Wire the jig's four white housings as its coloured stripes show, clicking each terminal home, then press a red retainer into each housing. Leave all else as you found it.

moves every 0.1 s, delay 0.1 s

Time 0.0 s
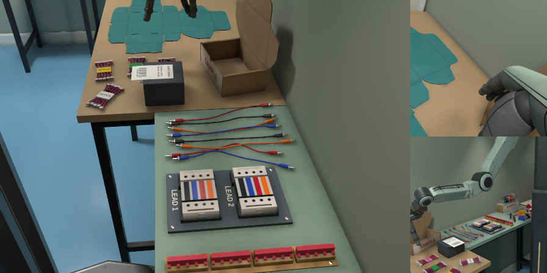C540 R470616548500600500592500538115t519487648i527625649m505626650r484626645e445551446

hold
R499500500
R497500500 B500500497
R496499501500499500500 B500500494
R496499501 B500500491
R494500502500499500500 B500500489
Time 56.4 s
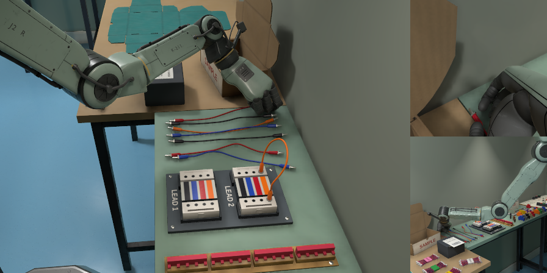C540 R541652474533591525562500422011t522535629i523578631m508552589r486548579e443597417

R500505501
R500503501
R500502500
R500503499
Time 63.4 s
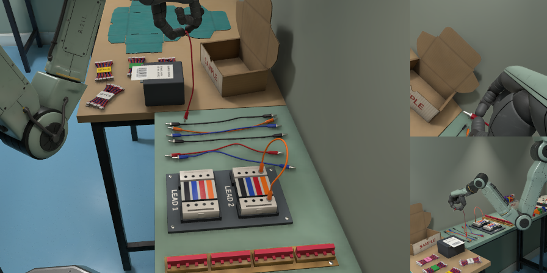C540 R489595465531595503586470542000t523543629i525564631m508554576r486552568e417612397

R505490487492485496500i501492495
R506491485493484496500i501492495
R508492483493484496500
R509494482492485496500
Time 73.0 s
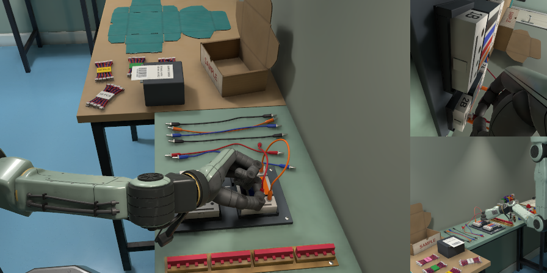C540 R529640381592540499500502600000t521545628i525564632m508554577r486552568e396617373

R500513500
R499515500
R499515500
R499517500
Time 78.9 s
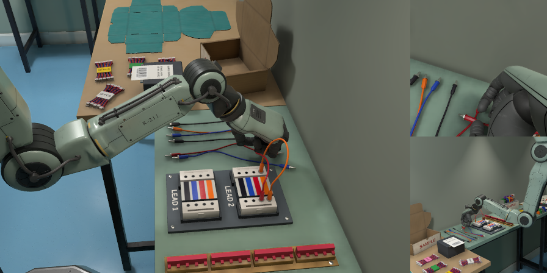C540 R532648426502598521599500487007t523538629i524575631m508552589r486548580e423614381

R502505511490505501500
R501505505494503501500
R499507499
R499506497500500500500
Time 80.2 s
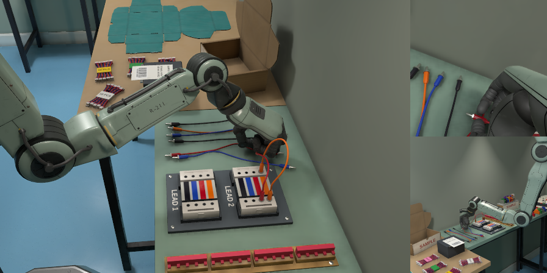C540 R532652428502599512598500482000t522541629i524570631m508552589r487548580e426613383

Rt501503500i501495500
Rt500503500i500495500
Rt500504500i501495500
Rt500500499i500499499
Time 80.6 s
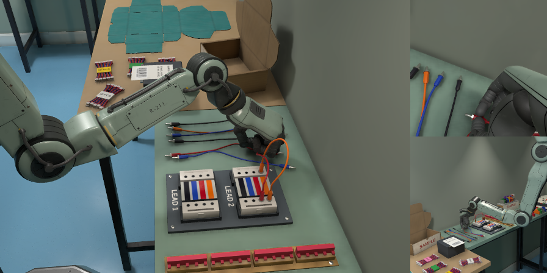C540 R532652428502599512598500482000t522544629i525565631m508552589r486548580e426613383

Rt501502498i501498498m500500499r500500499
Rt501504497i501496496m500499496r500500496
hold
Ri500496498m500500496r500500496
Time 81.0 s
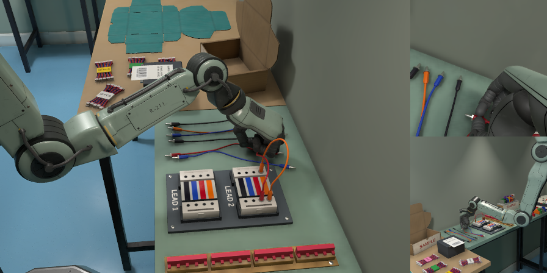C540 R532652428502599512598500482000t523544628i525565631m508552587r487548577e426613383

Rt500502499i500497499m500500496r500500497
Ri500498499m500500496r500500497
Rm500500497r500501497
Rm500501499
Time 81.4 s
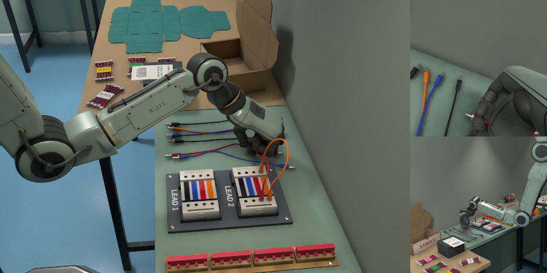C540 R532652428502599512598500482000t523544628i525565631m508552582r487548573e426613383

Rr500501500
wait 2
R500497500
R500494500
R500490500
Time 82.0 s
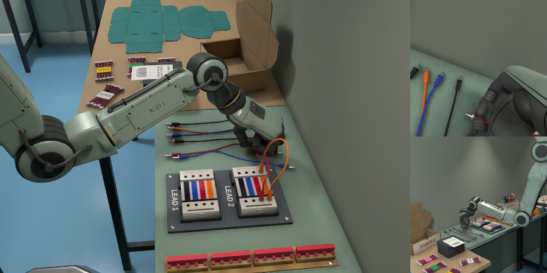C540 R532651428502599512598500482000t523544628i525565631m508553581r486550573e426613384

R500488500
R500486500
R500486500
R500490500
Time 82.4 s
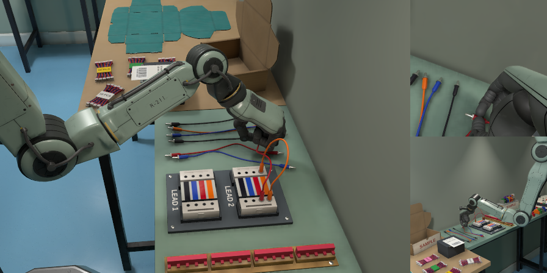C540 R532645428502599512598500482000t523544628i525565631m508553581r486550573e427613384

R500493500
hold
hold
hold
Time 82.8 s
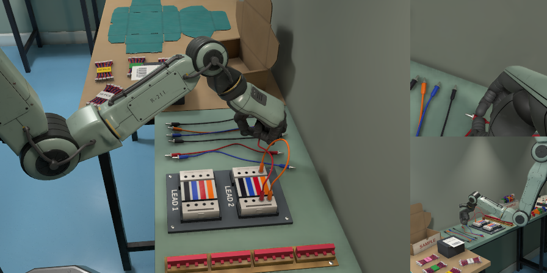C540 R532643428502599512598500482000t523544628i525565631m508553581r486550573e427613384

R500495500496497500500t500503499i501496498m500500499r500500499
R500490501493493499500m500500498r500501498
R500487502491490498500m500501497r500501497
R500486502489488498500
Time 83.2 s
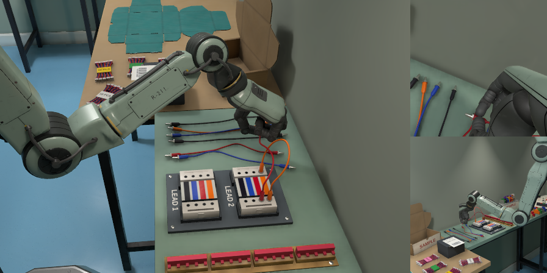C540 R532640428502600505599498489000t522544628i525565631m509553580r486550571e429612386

R500485501489487498500m500501498r500501498
R499486501489486497500
R498487501490485496500
R498487500490485496500
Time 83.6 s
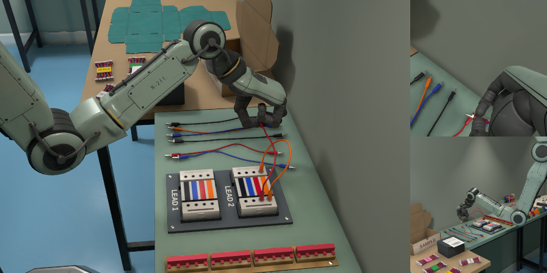C540 R532634428507599491600494507000t522544628i525565631m509554578r486551569e429612387

R498489499491486495500
R499490499492486495500
R498491499492485495500t500504498m500500499r500500499
R497492498492484494500
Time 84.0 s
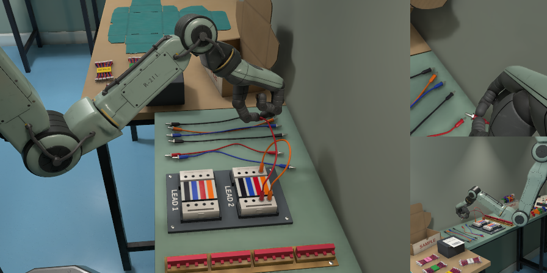C540 R532629427517596479595490531000t522544628i525565631m509554578r486551569e427613386

R496495495493485494500t500505498i500495498
R496496494493485494500t500506498m500500499
R496497492493484494500t500507497i501494497
R496498491493485494500i502493496
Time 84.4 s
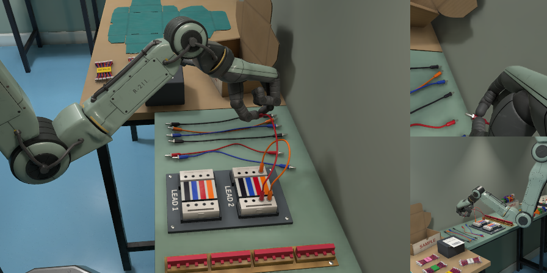C540 R531626425532591474583487554000t522544628i525565631m509554577r486551568e422614383

R494501490494485494500t501508496i502492495
R494502489494484494500
R494503487494484493500t501509496i501491495
R493503486494485493500
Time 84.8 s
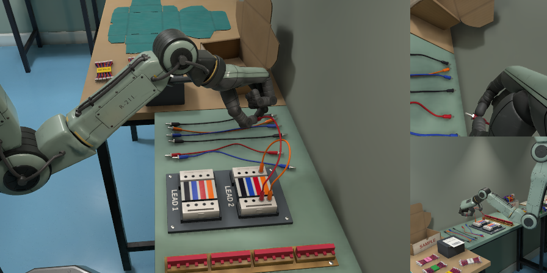C540 R529626421547585474566486574000t522544629i526564631m509554576r486551568e415616377

R493505485494485493500
R493506485494485493500t501506497i501494496m500500499r500501499
R494507484495484493500t501507497i501493496
R495506484495484492500t501508496i501492495
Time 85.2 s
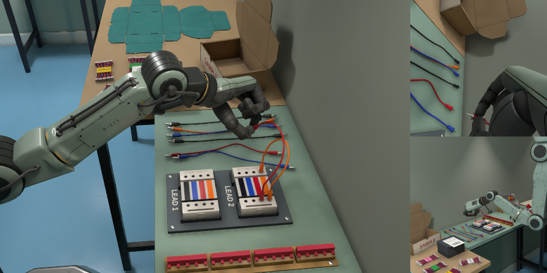C540 R526628414563575481542487590000t522544629i525565631m509554576r486552567e403617372

R496507484495485492500t501509496i502491495
R497509485496484493500
R499510485496484493500
R500511485496484492500
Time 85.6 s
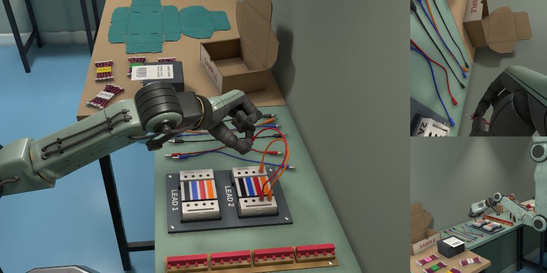C540 R525630408573567492520489597000t522544629i526564631m509554575r486552567e399617371

R502510487497485493500
R503509488497487494500t501506497i500494496
R503508491497490495500t501505497i500494497
R503506494498493496500t501504498i500496498
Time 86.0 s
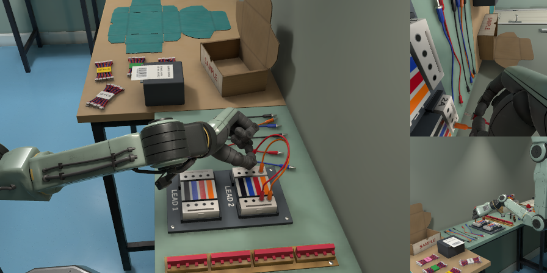C540 R526635402581558508495494600000t522544629i525565631m509554575r486552567e401617372

Rm500500501r500499501
hold
hold
hold
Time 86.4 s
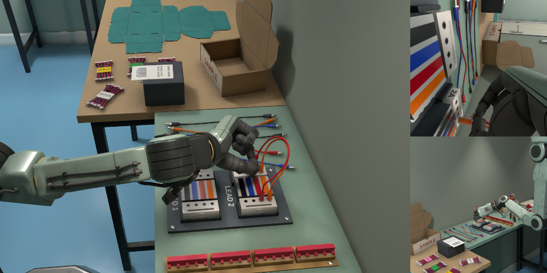C540 R527636401582556511490495599000t523544629i525565631m509554576r486551568e402617372

hold
R501502500499500497500
R502504500499500494500
R501504500499500493500
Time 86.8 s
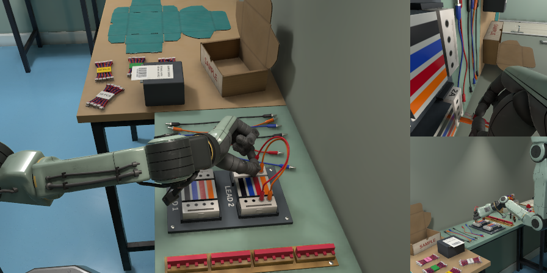C540 R528636401585552510490496599000t523544629i525565631m509554576r486551568e400617372

R501503500499500494500
R501504500499500496500
R500505500
R500505500
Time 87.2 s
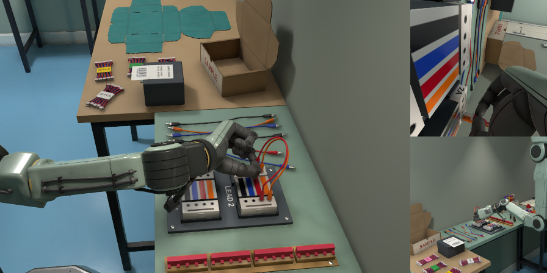C540 R528638401588547510490498599000t523544629i525565631m509554576r486551568e399617372

R500505500
R499503500
R497502500
R497502500
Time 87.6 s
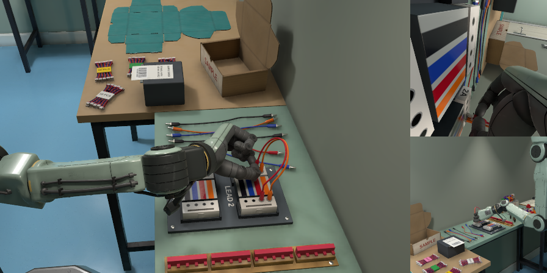C540 R528639401588547510490498599000t522544629i525565631m509554576r486551568e398617372

R497503499t501505498i501494497
Rt501506497i501494496
Rt501507497i501493496
Rt501508496i502492495
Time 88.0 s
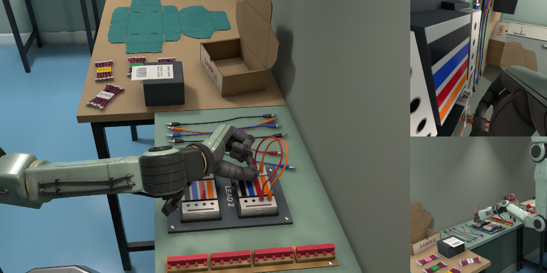C540 R527640401588547510490498599000t522544629i525565632m509554576r486551568e397617372

Rt501509496i502491495r500500499
Rt502511494i503488493
R499503500t502517490i503482488r500500501
R499505499t503519488i502479485r500500501
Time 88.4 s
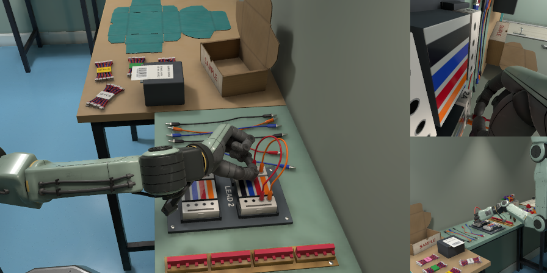C540 R527639402588547510490498599000t523545629i531565632m509554576r486551567e397617372

R499510498t503520488
R501510499r500500499
R501511499
R500513499
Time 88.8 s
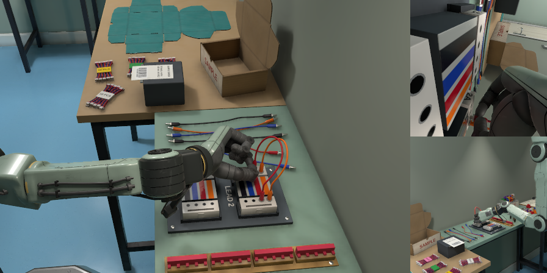C540 R527641401588546510490498599000t520546628i524566633m509554576r486551568e397617372

R500515499
R501516499
R501517499
R502516499
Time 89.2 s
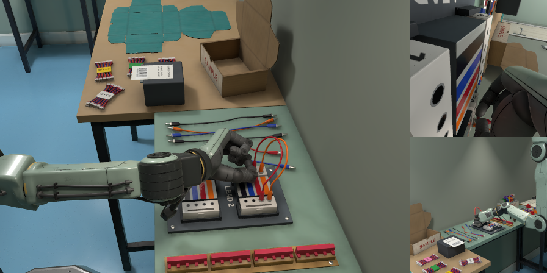C540 R526642401588546510490497599000t516545628i524566632m509554576r486551567e396616372

R502513499
R502508499
R502505499
R502503499
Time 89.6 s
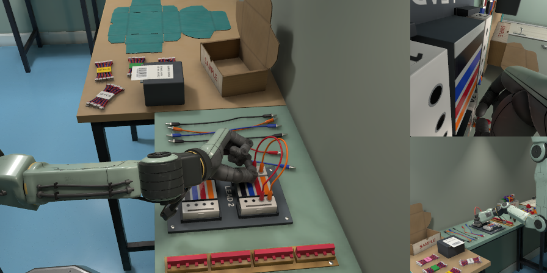C540 R526642401588547510490497599000t517545628i524566632m509554576r486551567e396617372

hold
hold
R502503499t504511495i503488493
R502501499t500501500i500499500
R502500499t499499500i499500500
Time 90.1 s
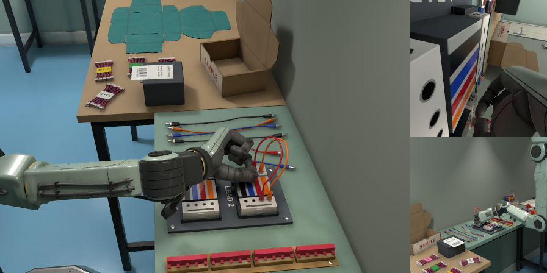C540 R526642401588547510490497599000t519545628i526566633m509554576r486551567e396617372

R503499499i498501500
R504496500t500498500i499502500
R504495500
R502496500t500494500i499506500m500500501r500500501
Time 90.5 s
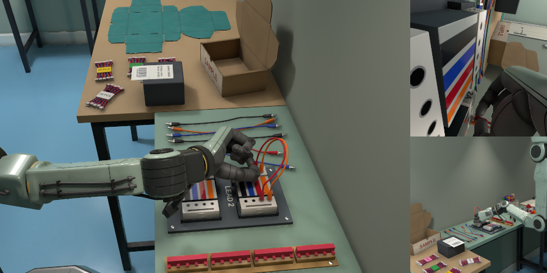C540 R527641401588547510490498599000t518543628i524568633m509554576r486551567e397617372

Rt502491500i499508499m500499506r500498506
Rt503493500i499506498m500500507r500499506
Rt504498500i500503498m499500507r500499506
Ri501496499m499499509r500499508
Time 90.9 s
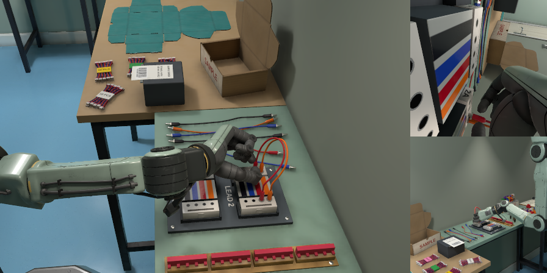C540 R528640401588547510490498599009t521536628i524575631m508553583r486550573e398617372

Rt502504500i501495500
Rt501505500
Rt500504500i500495500
Ri500495500
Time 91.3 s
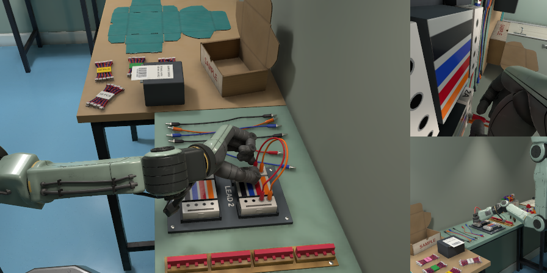C540 R528640401588547510490498599002t523540628i525570631m508552590r487549580e398617372

Rt500502500i501495500
Rt500503500i501495499
Rt500504500i501495499
Rt500504500i500500499
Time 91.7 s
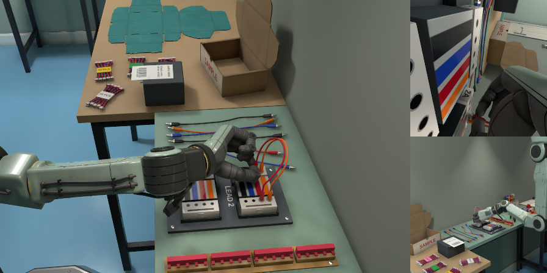C540 R528640401588547510490498599000t522542629i525565631m508552590r487549580e398617372

Rt500503498i500496498m500500499r500500499
Rm500500497r500500498
Rt501503498i501494498r500500497
Rm500500497r500500497
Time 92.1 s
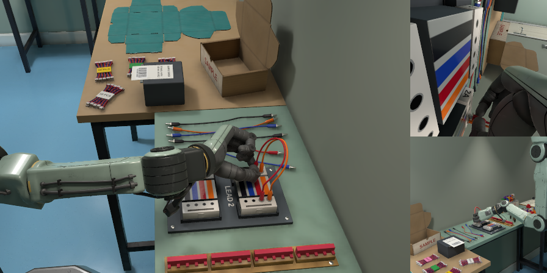C540 R528640401588547510490498599000t522543628i525565631m508552587r487549578e398617372

Rt501505498i501494497m500500498
Rm500500498r500500498
Rt500506497i501493496m500500498
Rt501507497m500500497r500501498
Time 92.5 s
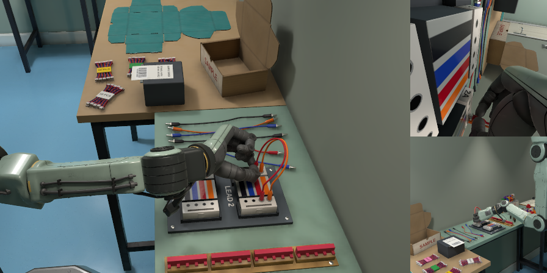C540 R528640401588547510490498599000t522543628i525565631m508552585r487549575e398617372

Ri502492496m500500497r500501497
Rt501508496i502492495m500500497
Ri502491495m500500497r500501497
R500503500t501509496m500500497r500501497
R500505500i501490494m500501497
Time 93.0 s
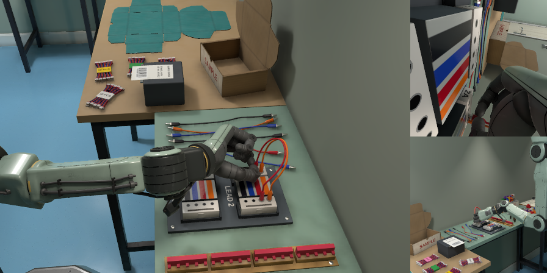C540 R528640401588547510490498599000t522543629i526565631m508552581r487550572e398617372

R500508500t501510495
R501510500t502511495i501489494m500501500
R501513500i503488493
R501516500t503512494r500500501
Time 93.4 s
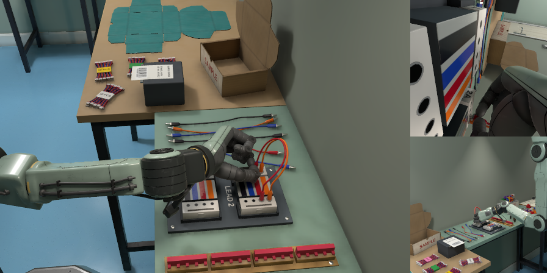C540 R528641401588546510490498599000t521544628i525565631m508553579r487551570e398617372

R501518500i503487492
R501519499t502512494
R501521499
R501520500t503514494i503485493
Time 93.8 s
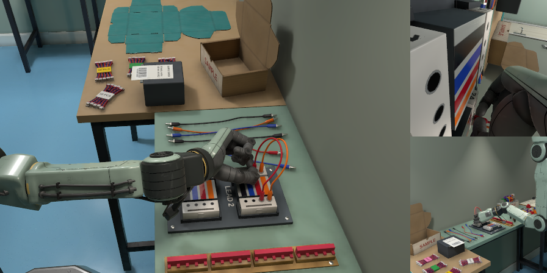C540 R527642401588546510490498599000t521544628i525566630m508553579r487551571e398617372

R501516500
R501511500t503514493i503484492m500500499r500500499
R502508500
R502505500t504515492i504483491
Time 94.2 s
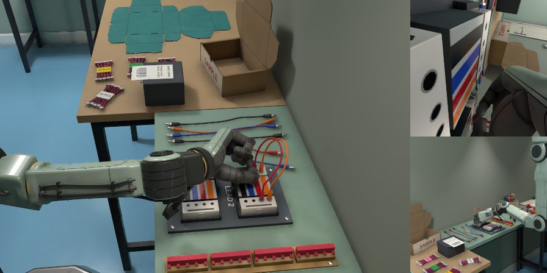C540 R527642401588547510490498599000t521544628i525565630m508554579r487551570e397617372

hold
R502504500t504517491i504482490m500500499r500500499
hold
Rt504518490i504482489
Rt503514492i503486491
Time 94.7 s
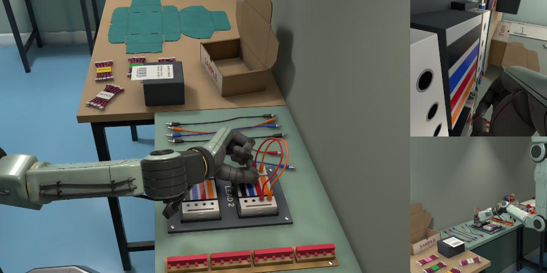C540 R527642401588547510490498599000t521544629i525565631m508553578r487551569e397617372

R502503500t501505498i501495498
R502502500t500499500i500501500
hold
R501501500t500498500
R497497500500500501500i500501500
R492492499t500496500i499504500
R485484499499500504500t500493500i499509500m500499504r500499503
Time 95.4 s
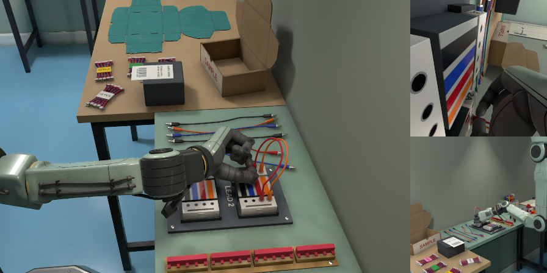C540 R526640401587548510490498599000t521542628i525567631m508553578r487551569e396617372

R479479499499500507500t501495500m500500507r500499506
R481484502499500511500t501498500m500500507r500499507
R485494506499501514500m500500507r500499506
R489501508499501516500m500499505r500499505
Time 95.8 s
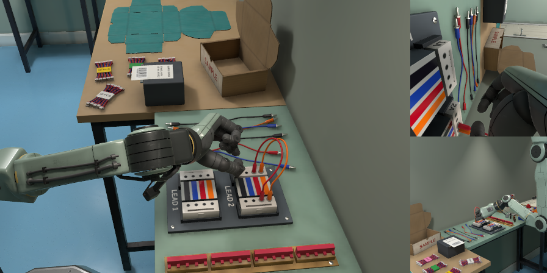C540 R518634401581559508491499600007t522537628i524575631m508553584r487549575e394616372

R491504508499500516500m500500503
R491504507499500516500m500500502
R490504508499501516500
R490504508499501516500
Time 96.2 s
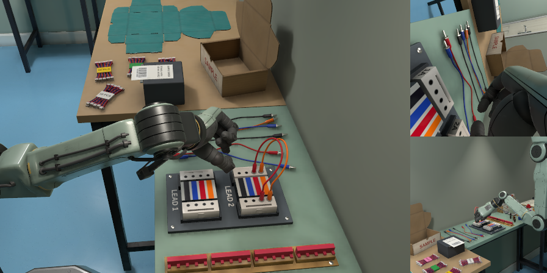C540 R513637405564577506492498600007t522537628i524575631m508552589r487549579e400617372

R491503508499500514500
R493502506499500511500t500501501
R496501504499500507500
R498500501
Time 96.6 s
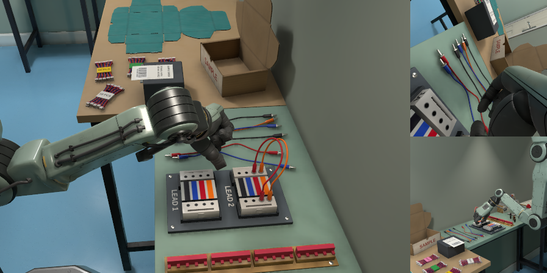C540 R508638408549587504493499600007t522538629i524575631m508552589r487549579e406617372

R499500500
hold
hold
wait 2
R500501500e497493500
